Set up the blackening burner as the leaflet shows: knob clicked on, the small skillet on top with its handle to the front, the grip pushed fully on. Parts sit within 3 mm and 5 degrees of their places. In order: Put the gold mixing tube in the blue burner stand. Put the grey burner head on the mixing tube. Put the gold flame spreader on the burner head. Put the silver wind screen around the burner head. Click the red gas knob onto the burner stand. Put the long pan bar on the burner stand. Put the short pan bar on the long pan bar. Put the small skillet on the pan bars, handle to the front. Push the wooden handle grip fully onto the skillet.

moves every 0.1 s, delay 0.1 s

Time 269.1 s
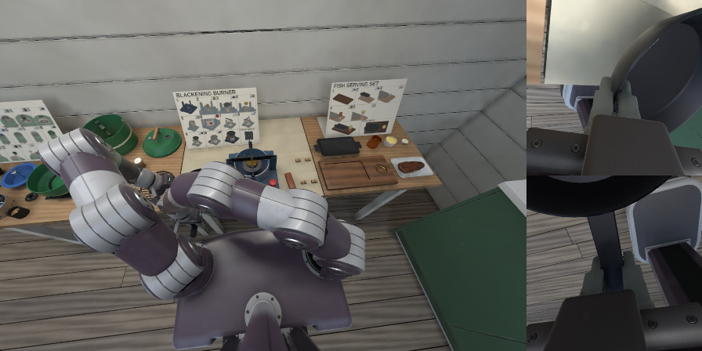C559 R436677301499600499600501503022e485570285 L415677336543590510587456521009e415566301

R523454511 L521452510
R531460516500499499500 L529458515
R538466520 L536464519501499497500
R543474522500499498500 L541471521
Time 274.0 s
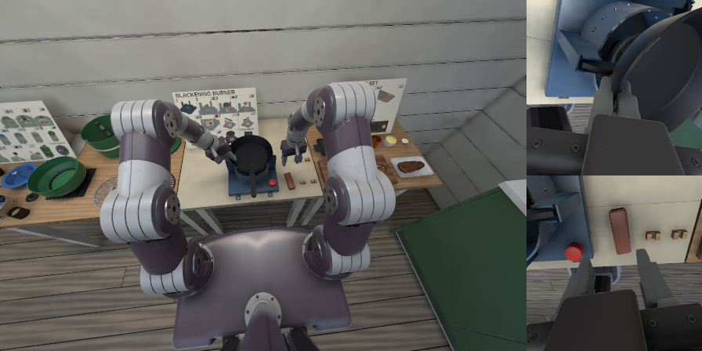C559 R537668365500600499598500522051e541559321 L471661367546588514584452524009e448559312

R502550500
R500546499
R500536499
R500526499
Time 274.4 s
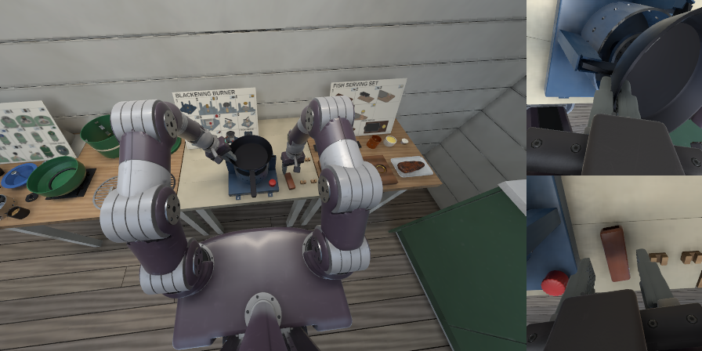C559 R538688365500600499598500522051e540572329 L471661367546588514584452524009e448559312

R500514499
hold
hold
hold
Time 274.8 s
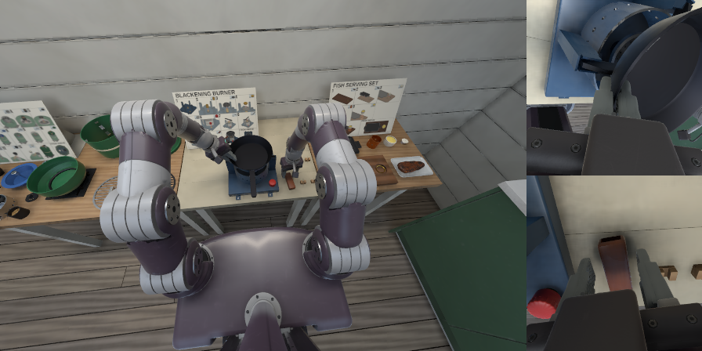C559 R538693365500600500598500522051e540574330 L471661367546588514584452524009e448559312

hold
R500507498500500501500
R500514497
R500516497
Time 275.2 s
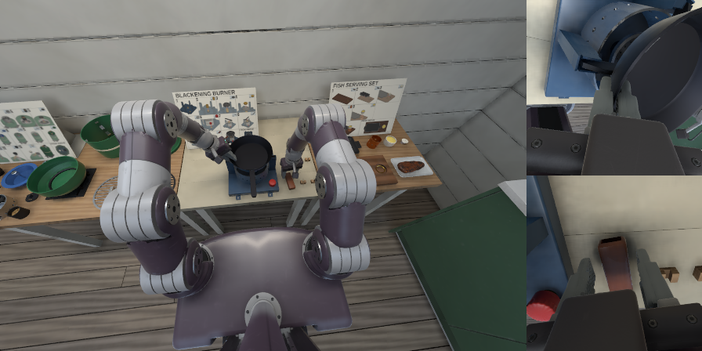C559 R538696365499600499598501522051e540577331 L471661367546588514584452524009e448559312

R500513498
R500507498
R500502499
hold
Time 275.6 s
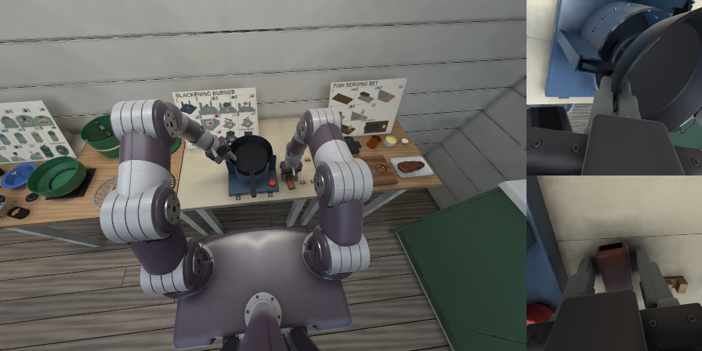C559 R538700364499600500598501522051e540580332 L471661367546588514584452524009e448559312

R500499499501500500460
R500499499501500500460
R500499499500500500461
hold
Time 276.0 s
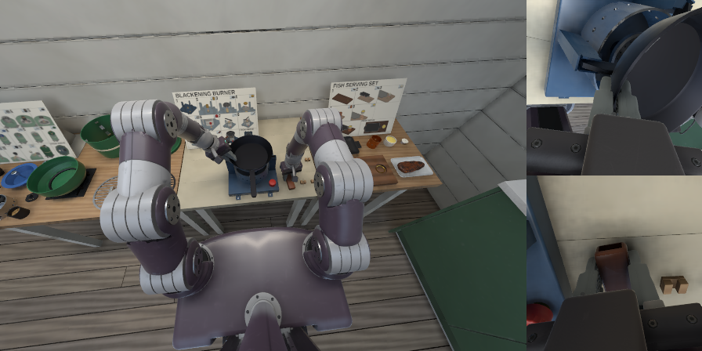C559 R538700364499600500598500522033e540580332 L471661367546588514584452524009e448559312

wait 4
R499498499
hold
hold
hold
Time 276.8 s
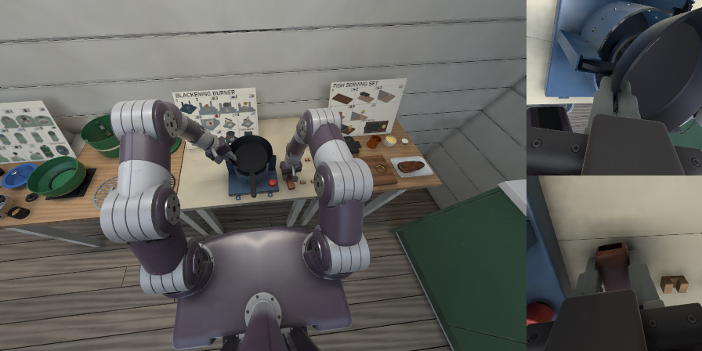C559 R537700364499600500598501522034e540579332 L471661367546588514584452524009e448559312

R500487499
R499473496
R496462488
R492459479500501500500
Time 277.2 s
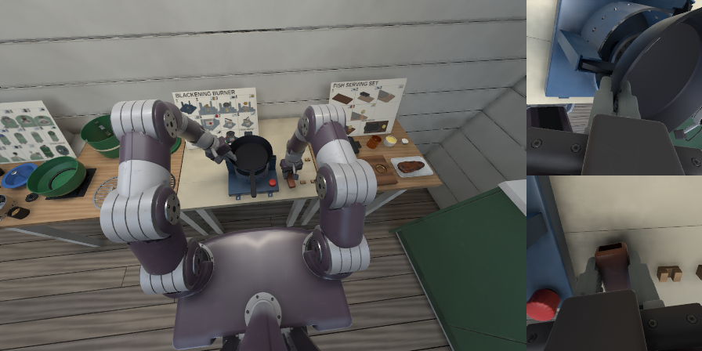C559 R537691362499600501598500521034e540571328 L471661367546588514584452524009e448559312

R489461469499502500500
R486465461499503500500
R485468457499503500500
R485468457499503500500
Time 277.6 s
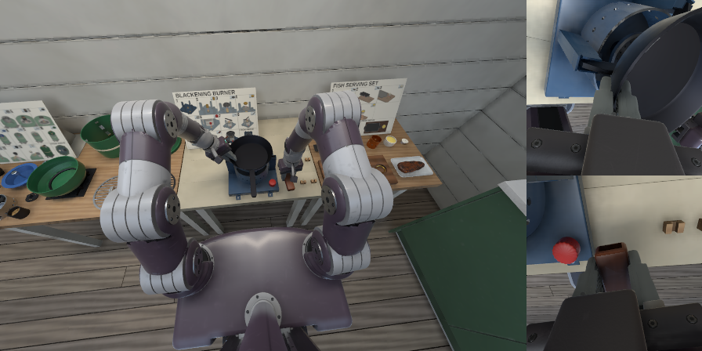C559 R531676349500600501598500518034e537556315 L471661367546588514584452524009e448559312

R485468457498503500500
R484469457498503501500
R484469457499503501500
R485469457499503500500
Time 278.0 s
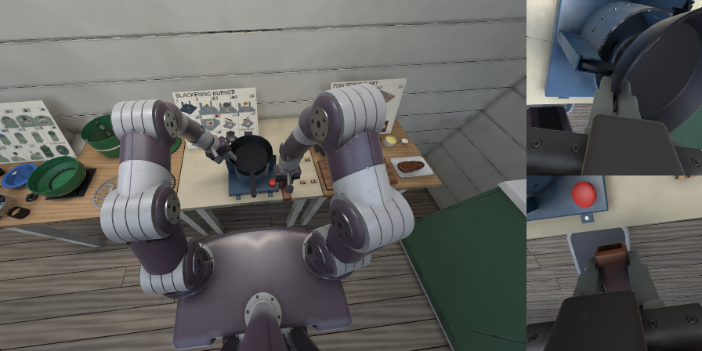C559 R524663332499600501599500514034e536544298 L471661367546588514584452524009e448559312

R486471459499503500500
R487474463498503501500
R490479470498502501500e505485474 Le498501499
R493484478499502500500e504488483 Le498502499
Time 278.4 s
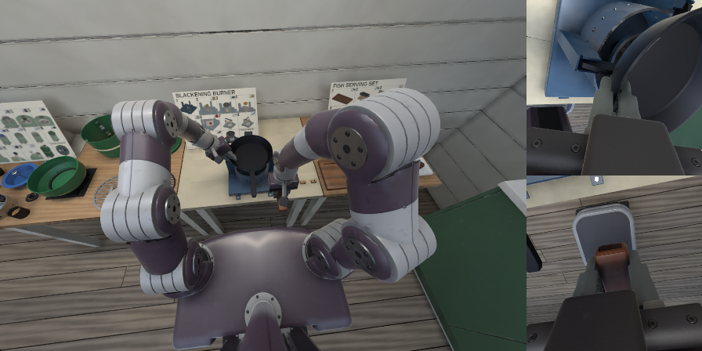C559 R519652318499600501600501510034e538537282 L471661367546588514584452524009e448559312

R496492488499501500500
R498497495
hold
R500499499
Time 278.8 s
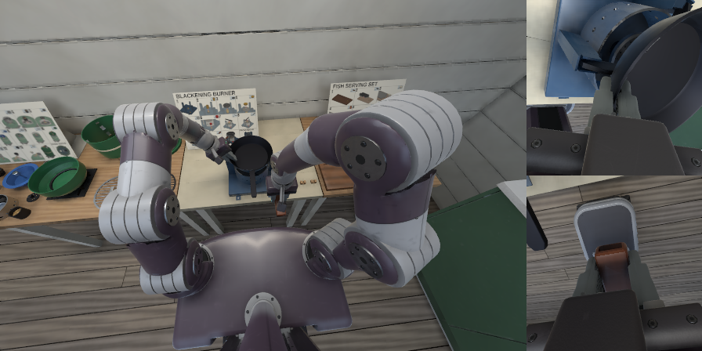C559 R518651315499600500600501509034e538536280 L471662367546588514584452524009e448560312

R499500498
R491502496
R481504493
R472506490
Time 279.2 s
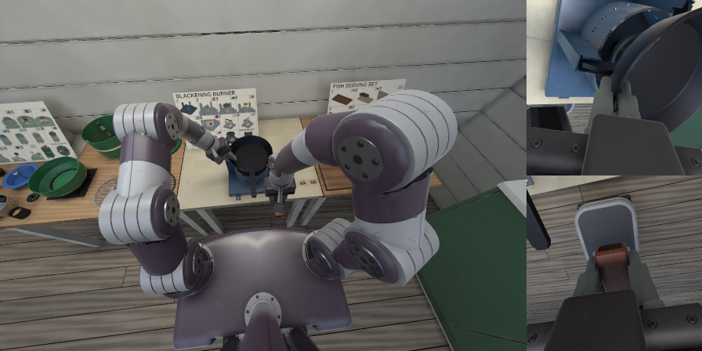C559 R514652314500600500600500509034e536536281 L471662367546588514584452524009e448560312

R466508488
R465509488
R468508489
R475507491500500501500
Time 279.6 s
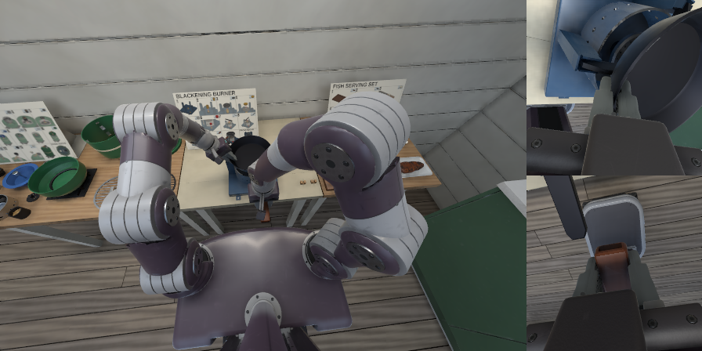C559 R501656310500600500600500509034e528539283 L471662367546588514584452524009e448560312

R482505493
R490502496
R496500498
hold
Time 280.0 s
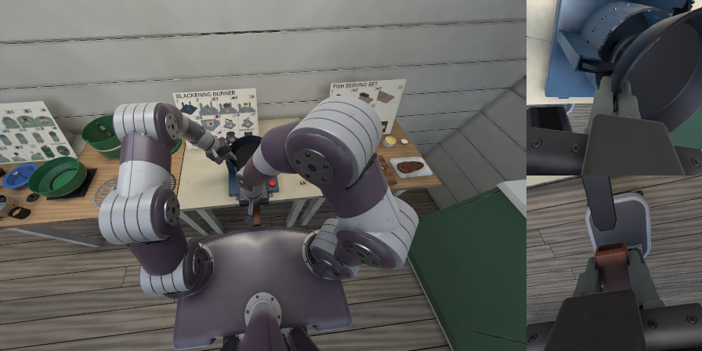C559 R496657308499600500600501509034e524540284 L471662367546588514584452524009e448560312

hold
R500499502
R501498505
R500498507
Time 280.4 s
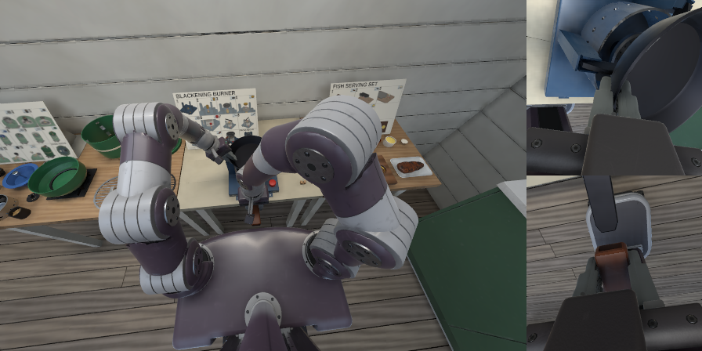C559 R496657309499600500600501509034e524540284 L471662367546588514584452524009e448560312

R500500507
R499502505
R500503504
R500503503
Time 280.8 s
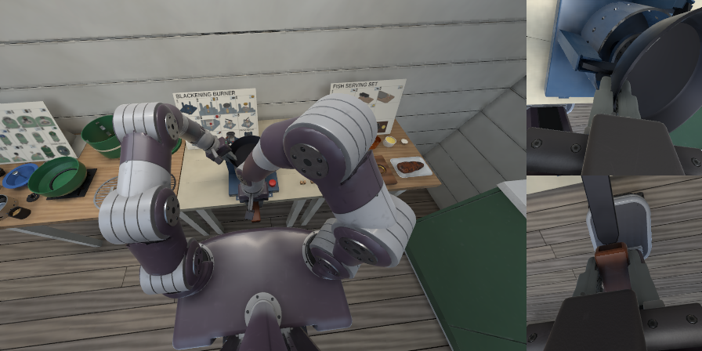C559 R495658312499600500600501509034e523541286 L471662367546588514584452524009e448560312

R500503503
R499502503
R500502503
R500501502
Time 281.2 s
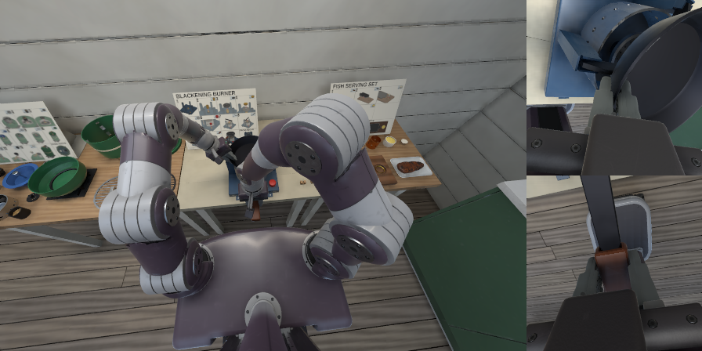C559 R495659314499600500600501509034e522542288 L471662367546588514584452524009e448560312

R500499501
R500499501
hold
hold
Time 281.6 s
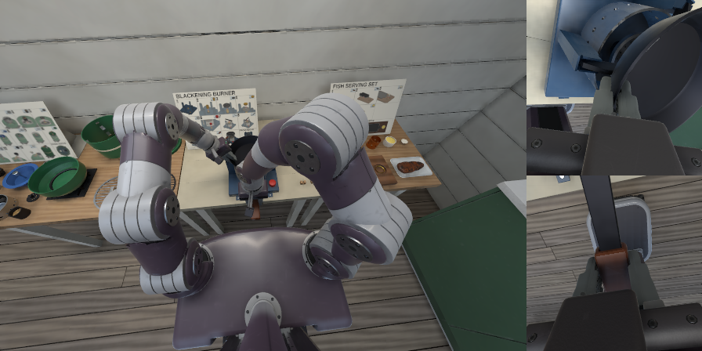C559 R495659314499600500600501509034e522542288 L471662367546588514584452524009e448560312

hold
hold
R499499509
R498498521
R497498531
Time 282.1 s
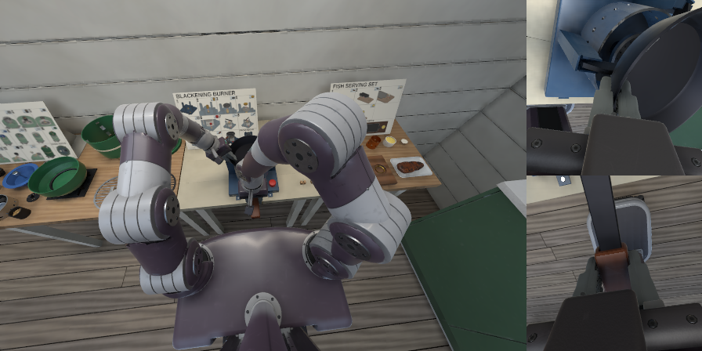C559 R495659319499600500600501509034e522543290 L471662367546588514584452524009e448560312

R496498535
R496499532
R497499526
R498499519
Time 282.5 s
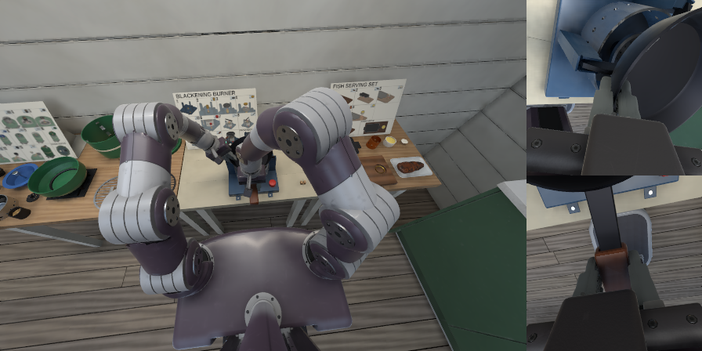C559 R494659331499600500600501509034e521546297 L471662367546588514584452524009e448560312

R499499513
R499499506
hold
hold
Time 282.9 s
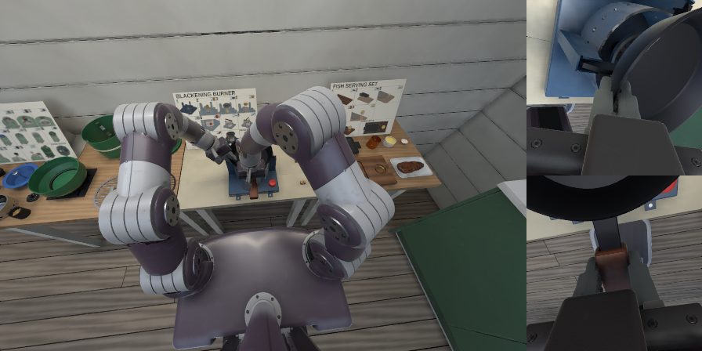C559 R493659335500600500600500509034e520547299 L471662367545588514584452525009e448560312

R499499501500500500516 L502501499501500498511
hold
L501501499
L500499499500500499500
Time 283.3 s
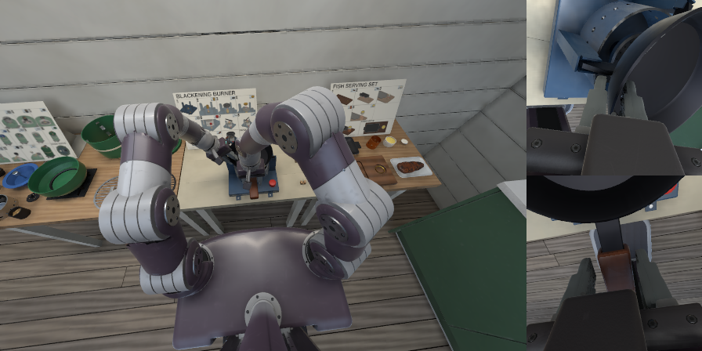C559 R493659335500600499600500509050e520547299 L471663367547587515584451524020e448561312

R502492498 L497492498
R503480499 L491481496
R513474503 L482470493
R529475508 L473464489
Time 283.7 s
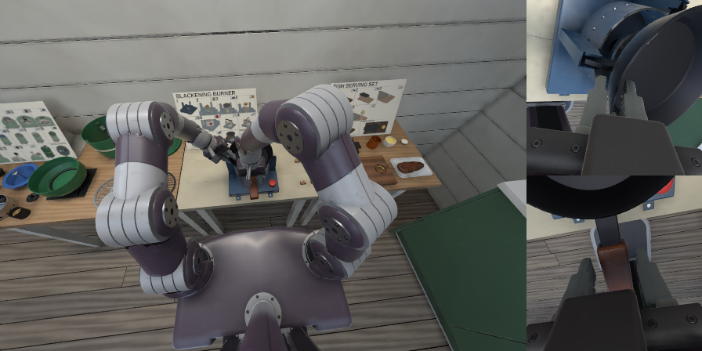C559 R495652336499600500600501509050e524543296 L467656366547587515583451524020e446556308

R542481512 L466465486
R549486515 L462472484
R550490515 L463480485
R547492514 L471487487
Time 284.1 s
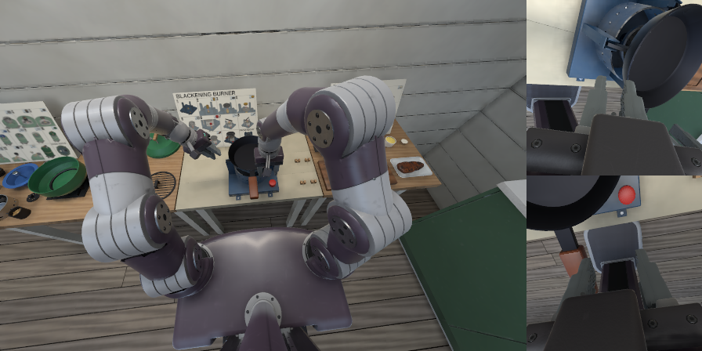C559 R514646342499600500600501509050e534540295 L452644361547587515583450524020e440550301

R540493512 L481491491
R532494510
R521496506
R510498502
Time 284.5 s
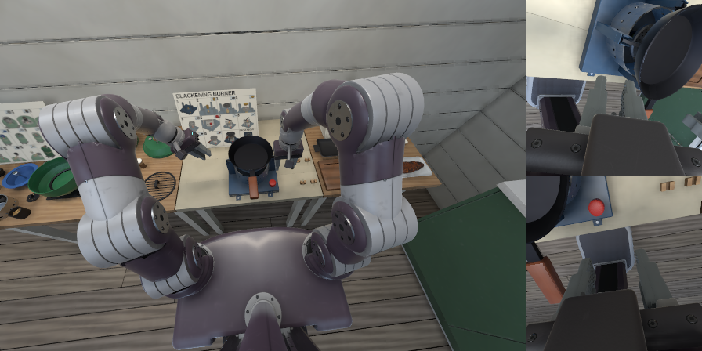C559 R527643346499600500600501509050e539539295 L447642359547587515583451524020e438549299

hold
hold
L500499498
hold
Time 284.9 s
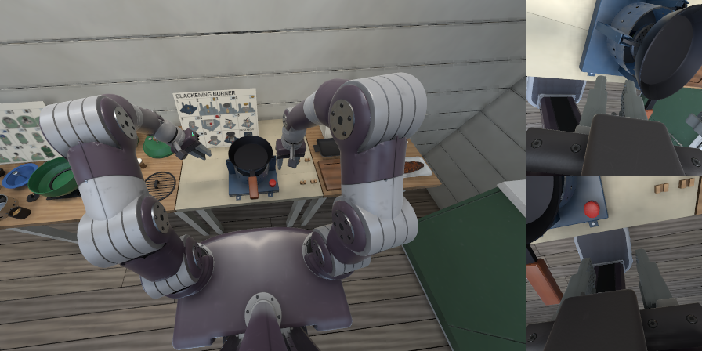C559 R527643346500600500600500509050e540539295 L447642358547587514584451524020e438549299

hold
hold
hold
hold
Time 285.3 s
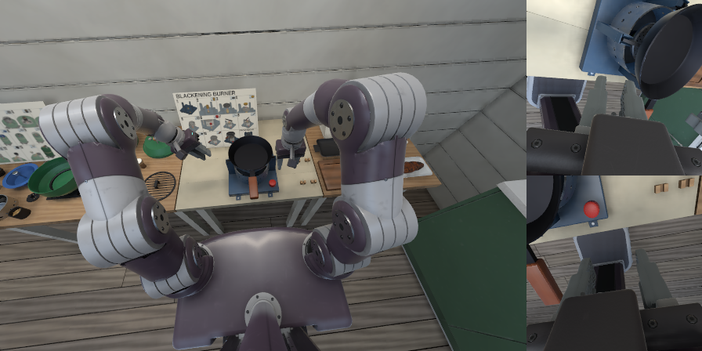C559 R527643346500600500600500509050e540539295 L447642358547587514584451524020e438549299

hold
hold
hold
hold
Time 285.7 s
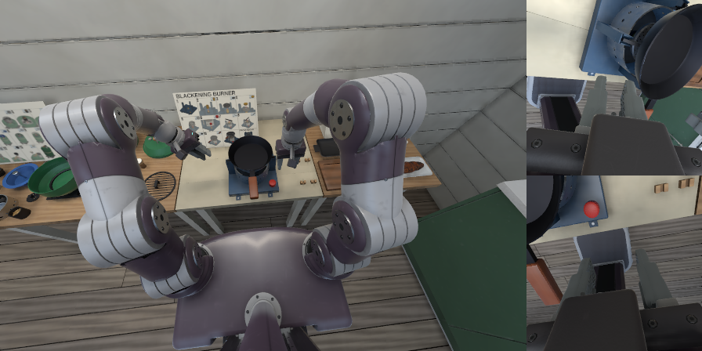C559 R527643346500600500600500509050e540539295 L447642358547587514584451524020e438549299

done
